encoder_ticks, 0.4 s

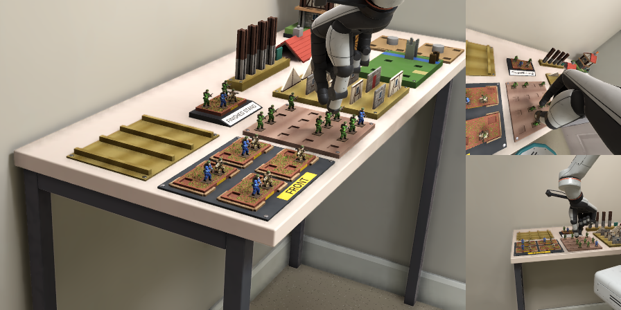R joints -18 6 130 -69 57 100, 518 9 75, 1 -2 -100, 51 -86 2, 4, tips 21 48 177, 22 85 178, 9 62 105, -14 57 94, -31 56 84. Torso joints 464. Camera 427 1264 501, 18 -90 -40, -98 -22 5
1847,2112,3530,1269,2695,3189,4,21,48,177,22,85,178,9,62,105,-14,57,94,-31,56,84,464

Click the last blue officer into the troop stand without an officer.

1926,2012,3660,1219,2636,3209,5,21,47,177,22,85,178,9,62,105,-14,57,94,-30,56,85,464
